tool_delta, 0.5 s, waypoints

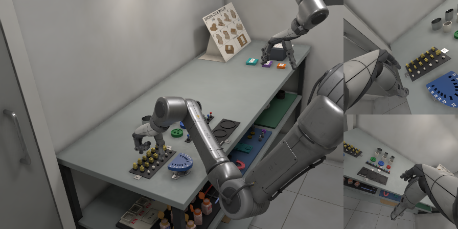R 359 535 1306, 0 100 0, -72 0 70, 104, tips 9 -10 133, 25 112 135, 7 113 135, -11 113 131. L -130 726 1053, 0 100 0, 85 0 -53, 43, tips 12 -10 134, 16 -92 135, 7 -47 80, -10 -43 72. Base. Camera 843, -4 48 88, 100 8 0

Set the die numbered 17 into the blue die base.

R500500500500500500500 L511475510500500500487t502491500i500512500m500500500r500500499 B500500500
